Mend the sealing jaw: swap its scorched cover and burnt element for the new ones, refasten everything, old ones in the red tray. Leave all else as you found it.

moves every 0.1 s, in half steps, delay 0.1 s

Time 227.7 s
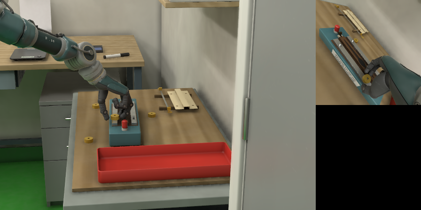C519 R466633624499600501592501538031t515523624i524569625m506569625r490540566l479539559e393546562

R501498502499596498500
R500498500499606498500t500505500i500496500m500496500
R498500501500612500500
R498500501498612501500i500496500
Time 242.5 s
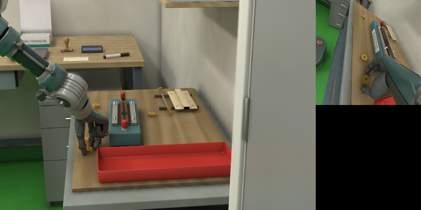C519 R451646594500600498539502592036t515521624i523573625m506571625r490541561l478541555e387541560

R497496502l500500502
Ri501502501
Ri501498501r500501501
R499498503i500496500r500501501l501499501
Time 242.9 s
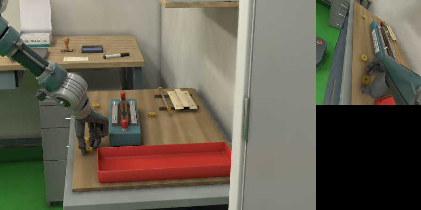C519 R451646594500600498538502592037t515522624i524577625m507571625r490539565l478540559e387541560

Ri500495500
R498496501r500500501
R498478501
R498458501
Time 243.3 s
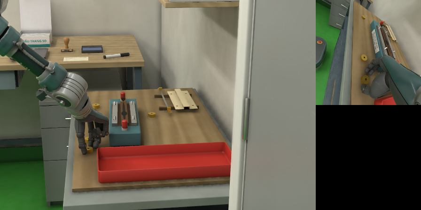C519 R451646594500600498538502592035t515522624i524571626m507571625r490540566l479539560e387541560

R498448501
R498452504
R498470504
hold
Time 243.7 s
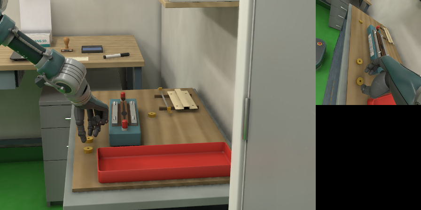C519 R451636594500600498539502592034t515522624i524571626m507571625r490540566l479539560e383536559

R498498501
hold
hold
Rt500497501i499505501m499496498
Rt500486502i497517502m498483487
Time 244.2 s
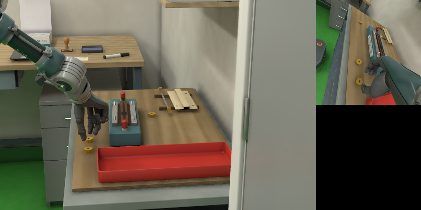C519 R451635594500600498538502592034t515522624i524571626m507571625r490540566l479539560e383535559

Rt500475501i496527500m499474469
Rt500471498i494527497m500478460
Rt500479496i494517496m501491469
Rm501499481
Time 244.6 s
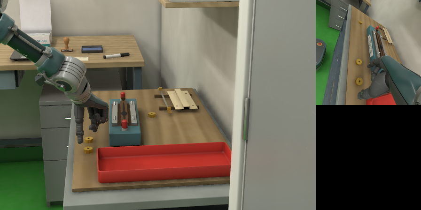C519 R451635594500600498538502592058t515498626i520598626m505545594r490540566l479539560e383535558

Rt500496499m501500492
Rm500500495
hold
Rm500500499
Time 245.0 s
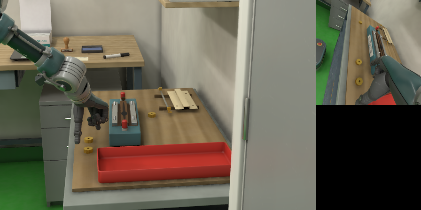C519 R451636594500600498538502592072t515487623i516605624m506544575r490540566l479539560e383535558

R499492503
R499482506500498500500t500502501i499494502
R500478512500488500500t500507502i499487502
R504482521499476498500t500512501i500484497
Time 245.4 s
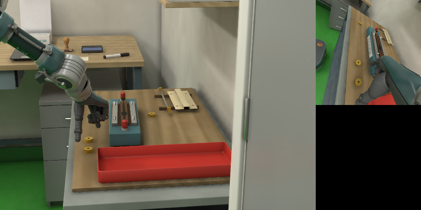C519 R451633594500600498537502593070t515489623i515602625m506544574r490540566l479539560e383534558

R506488532499464498500t500513501i500489496
R510490537501456497500i500491489
R509490539501452497500i501489485
R510488541499450498500t500502497i501489488
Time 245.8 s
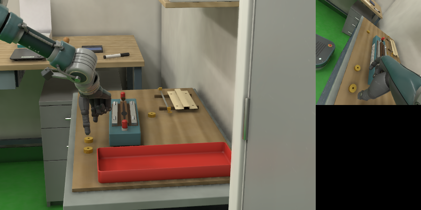C519 R453631600502600499511501599046t515503625i515583617m506544574r490540566l479539560e386538559

R510488544498448497500t500506491i501490493e543522515
R510490544498448497500t500511483i501491498e545524518
R511488543498450497500t501510484i501494499e544524519
R509490542499450498500t501510490i501495500
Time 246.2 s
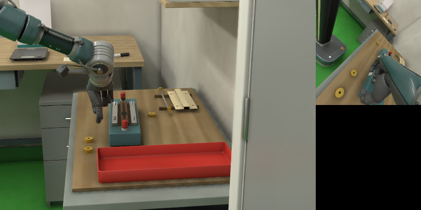C519 R456629609505600499473502596029t516513613i517570607m506544574r490540566l479539560e394543562

R510488544498450497500t501510496
R510490544496450498500t501511499
R510490544496448498500t500500499i500498499l500500499
R509494542498448497500t500496500i500499500
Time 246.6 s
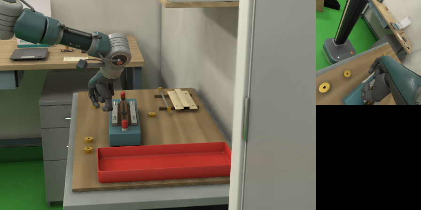C519 R458627618507600499440505580015t517525606i518567608m506544574r490540566l479539560e404548567

R510500541497450495500t501500500
R510508541495450496500t501503500
R510510544495450496500t501504500e551514541
R508512545495450496500t500501500
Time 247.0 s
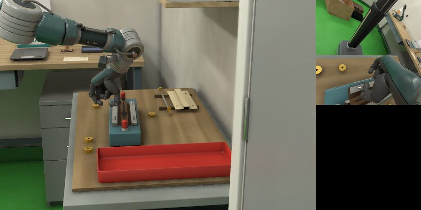C519 R461628626510599501415508552016t517524606i518566608m506544574r490540566l479539559e414552574

R509512542494450494500t499502499i500497499m500500499r500500499
R509512542492450496500t500503500i499500500m500500501r500501500
R509510539493452497500t500502500i500498500m500500499
R508510538495456496500i500502501m500500501r500500501l500500501
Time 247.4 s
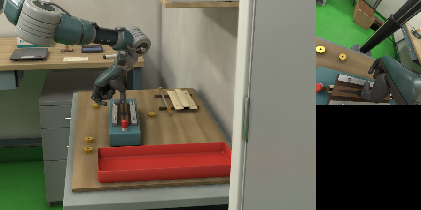C519 R464630635513599501402513517013t517527606i518565607m506544574r490540566l479539559e423555583

R505512530495464496500i500501500
R504514524496474498500
R502516513497484499500
R499516506
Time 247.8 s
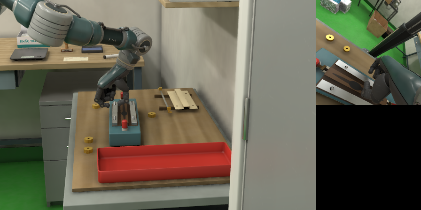C519 R465633641514599501401514493013t517527606i518566608m506544575r490540567l479539560e429558591

R498512501
hold
hold
hold
R497506502
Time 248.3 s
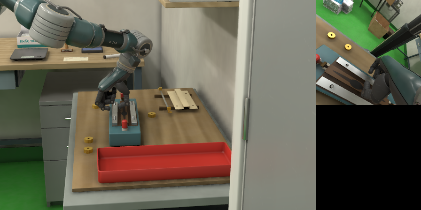C519 R466635641514599501401514491013t517527606i518566608m506544575r490540567l479539560e430559592

R497514502
R497518502
R497516502
R497510502
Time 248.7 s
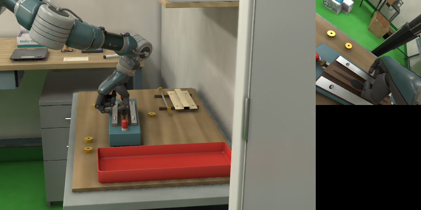C519 R465638641514599501401514491013t517527606i518566608m506544575r490540567l479539560e430560593

Rt500500501
hold
R498504501500500500500t500502501i500497500
Rt500504501i500495500
hold
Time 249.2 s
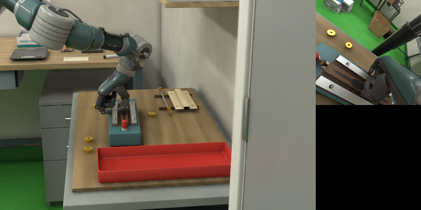C519 R466639641515599501402515491011t518528605i518565608m506544575r490540567l479539560e430560593

R496504501t500503501i501495500
Ri501495500
Rt500503501i501495500
Rt500503501i499500500
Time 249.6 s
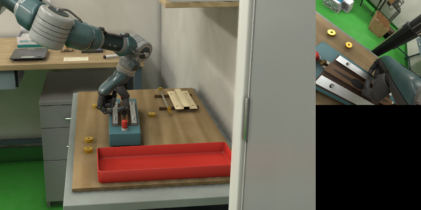C519 R466638641515599502402515491006t517531606i518560608m506544575r490540567l479539560e430560593

Rt500501500i500498499m500500499r500500499
Rt501504498i501494497m500500497r500500497l500501498
Rt501507497i502491495l501500497
Rt501508496i502490494m500500497r500500497l501500497
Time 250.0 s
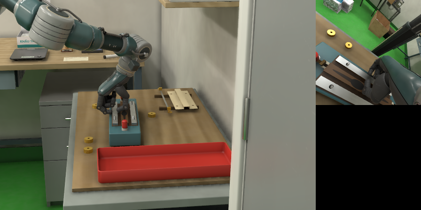C519 R465639641515599502402515491005t518532606i518559608m506544573r490540565l479539559e430560593

R498494501494500499500m500500497r500500497l501500497
R497486502492500498500m500500497r500500497
R498486501i502490495m500500497r500500497l500500498e508488502
Rm500500497r500500497l500500498
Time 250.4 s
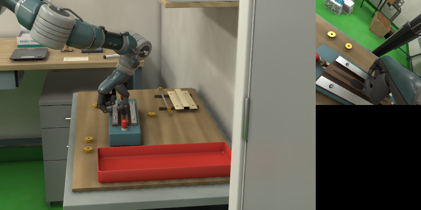C519 R465637641516599498402515491004t518532607i518559608m506544569r490540561l479539555e430560593

R498496501
Rm500500497r500501497l500501498
R497496499
R498492501501500502500m500500497l500501498
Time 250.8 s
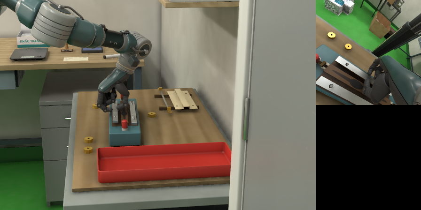C519 R465637641516599498402515491004t518532607i519559608m506544566r491540558l479540553e431559593

R499486503503502501500m500501498r499501499
R499482503
R498478501503500501500
R498474501r500502499l500501499
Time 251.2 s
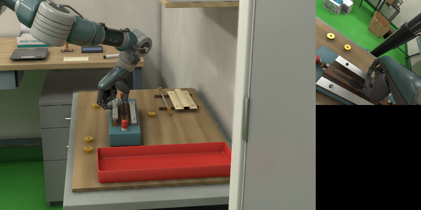C519 R466634641515599499401515492005t518533607i519559608m506545563r490541557l478541551e431558592

R498472501
R497482502
R497492502
hold
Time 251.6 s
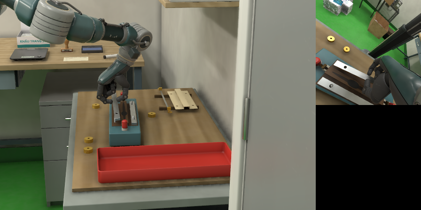C519 R466630641515599500401515492004t518533607i519559608m506545563r490543556l478542551e431556591

hold
R492482505498500497500
R480472513497500495500
R457490528491502489500
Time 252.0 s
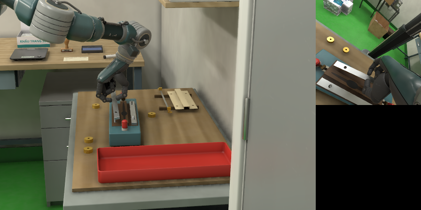C519 R465628642516599499402516492004t518533607i519559608m506545563r490543556l478542551e430556591

R435522543486504485500
R425550547484504482500
R427564545485502481500
R432568542487502484500
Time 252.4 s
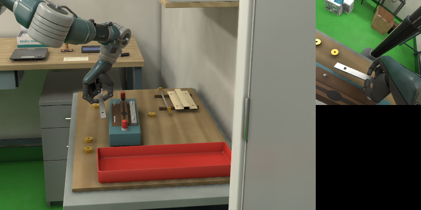C519 R452634649527596489404526492004t518533607i519559608m506545563r490543556l478542551e430558591

R441562538490502485500
R458548527493502490500
R473534518496502493500
R488526508
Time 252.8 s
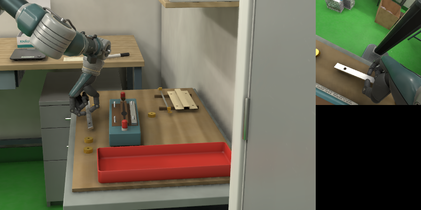C519 R442645656535592482406534491004t518533606i519559608m506545563r490543556l478542551e429567597

R494524502
R497514499
R498504501t500506496i500493496
Rt500502499i500498499
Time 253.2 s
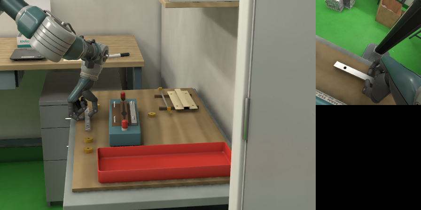C519 R441649656536592482407535491004t518533607i519559608m506545563r490543556l478542551e429569598

Rt500499500i500501500
Ri500502500
Rt500498500i500503501
Rt500497500i500504501
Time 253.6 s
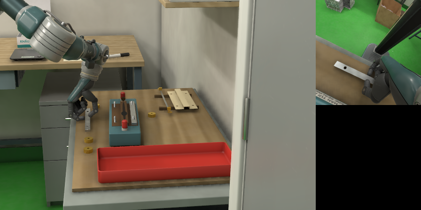C519 R441649656535592481406534491005t518532607i519559607m506545563r490543556l478542551e429569598

Rt500494501i499510501m500500502r500499501l500499501
Rt499496500i498512501m500499506r500499502
Ri498512501m500500506r500498506l500499504
Ri497511501m500500506r500499504l501499503
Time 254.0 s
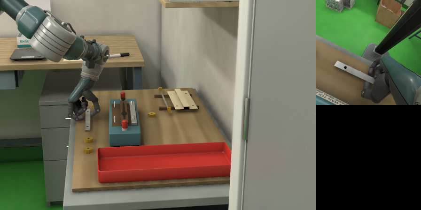C519 R442649656535592482406534491013t517526607i519564607m506544567r490542557l478541552e429569598

Rt500500499m500500505l501499506
Ri497508502m500499504r500498503
Rr500498503l500499504
Ri498504502m500500501r500499503l500500502
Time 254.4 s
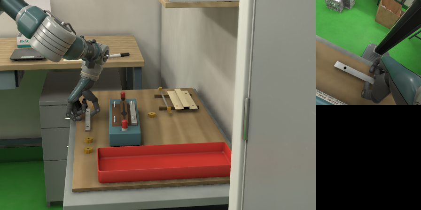C519 R441649656535592482406534491016t517526606i517570607m506543573r490540562l479539558e429569598

Ri498503502m500500501r500500502
R498500501
R500484500502504499500i498502502r500501501e502486492
R504466499506512498500t500502500i499500501r500501501
R517460493515538497500t500501500i500498499
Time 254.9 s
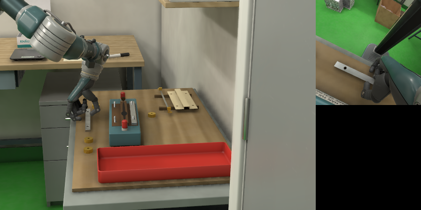C519 R441648656535592482406534492017t517526606i516572609m506543574r490540565l478539559e429568598

R528466489526566500500t500503499i501495497m500500499r500500499l501500499
R536472486531582499500t500501500i501495499m499500500r500500501l501500500
R541474485531586499500i500497499m500500499r499500500
R541472485529588500500t501504499i501495499m500500497r500501498l500500498
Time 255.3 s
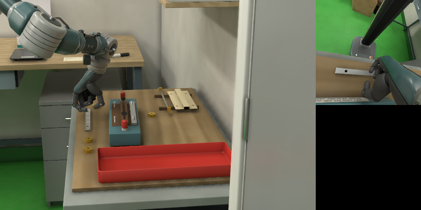C519 R447641654528594483412532536012t517528606i517568607m506543574r490540565l479539559e423564588

R539472486527588501500t500498500i500500501m500500501r500500501l500500501
R539474486524588501500t500502499i500497499m500501500r500500499l500500499e456478455
R539476486521588503500t500498501i500501501m500500502r500500502l500500501e462474460
R539476486519590504500t500499501i500501501r500500501
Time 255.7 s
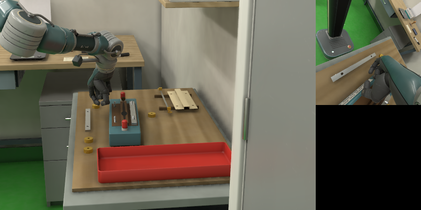C519 R455635651517598487453520586011t517529606i518565607m506543573r490540565l479539559e413560577

R538480485515590505500
R538488485513590506500
R537496488512590507500
R537500488507592507500
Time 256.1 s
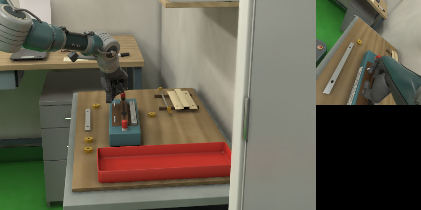C519 R463631648506599491516508598012t517528606i518566608m506543574r490540566l479539559e407557571

R537500488505592508500
R539500486503592508500
R537502488499592510500
R538502489498590511500
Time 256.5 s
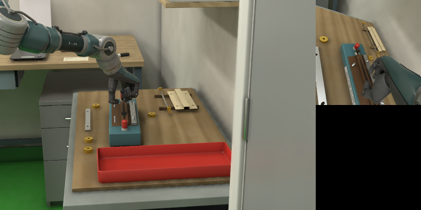C519 R472632644494600495573507568012t517528606i518566608m506543574r490540566l479539559e405558571

R536504489495584510500
R525512491494562509500
R514520496494538506500
R503516498497518502500
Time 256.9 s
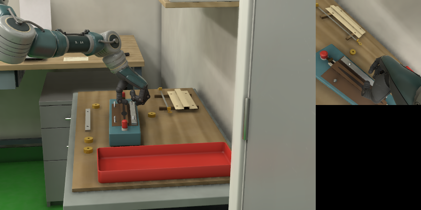C519 R479633642485599499597515517012t517528606i518566608m506543574r490540566l479539559e408565576

hold
hold
hold
R499506503
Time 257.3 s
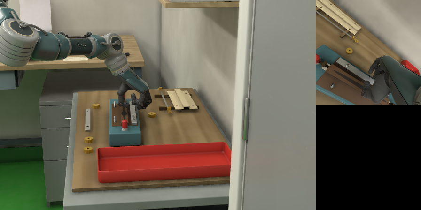C519 R480635641484599499598516509012t517528606i518566608m506543574r490540566l479539559e409567578

R499514503
R497520502
R497516502
R497510502
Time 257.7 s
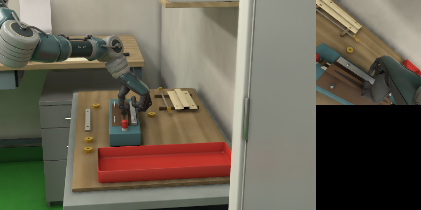C519 R480638642484599499598516509012t517528606i518566608m506543574r490540566l479539559e409568579

hold
hold
Rt500502501i500497500
Rt500504501i500495500
Ri500495500
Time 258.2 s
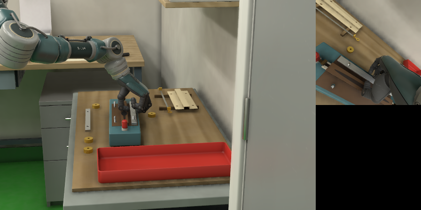C519 R479638642484599499598516509011t517528605i518566608m506543574r490540566l479539559e409569579

Ri501495500
Rt501502501i501495500
Rt501502501i501495500
Ri500499500
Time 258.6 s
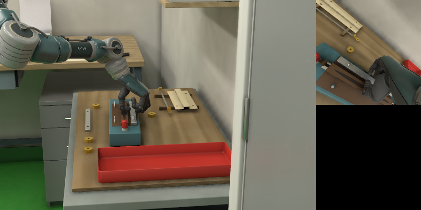C519 R480638642484599499598516509005t517531606i518560608m506543574r490540566l479539559e409569579

Rt501502499i500497497m500500499r500500499
Rt501505498i501493496m500500497r500500497l500500498
Rt501508496i502490494
R498504501t501507497m500500497r500500497l501500497
R498494501504500499500t501508496i502489494m500500497r500500497
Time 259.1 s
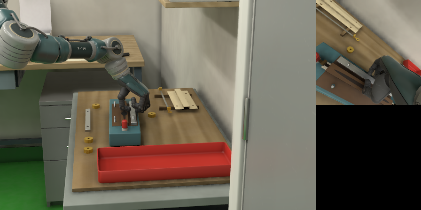C519 R480638642484599499598516509004t517532606i518560608m506543572r490540564l478540558e409569579

R498486501507500500500m500500497r500500497l501501498
R496486501m500500497r500500497l500500498
R496490501503500501500e501488494
Rt500509495m500500497r500501497l500500498
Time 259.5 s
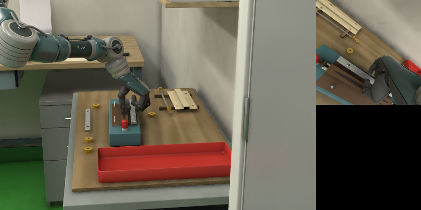C519 R480637642483599502598516510004t518532607i519559608m506543568r490540561l479540555e408568578

hold
Ri502489495m500500497r500501498l500501498
R498496504494500499500
R498490504492500498500m500501498r499501498
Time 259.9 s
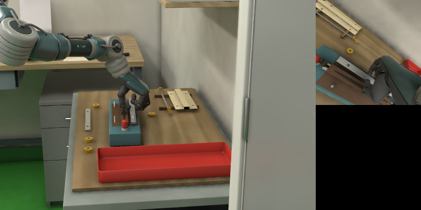C519 R480636642483599503598517510004t518532607i519559608m506543565r490541558l479540553e409567577

R499484506l500501499
R498478504497500499500
R497472502m500501500r500502499
R498468501
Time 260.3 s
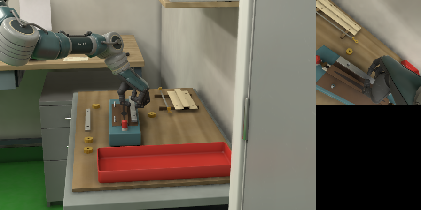C519 R480634642484599499598517509004t517533607i520559609m506544563r490542556l478541551e410566578

R498478504
R498490504
hold
hold
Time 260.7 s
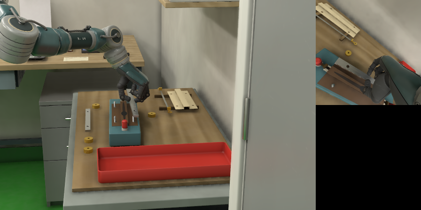C519 R479630642484599499598516509004t517533607i520559609m506545563r490543556l478542551e410565577

R512498500499500498500
R529500497497500495500
R551516498495502492500
R566536495493504490500
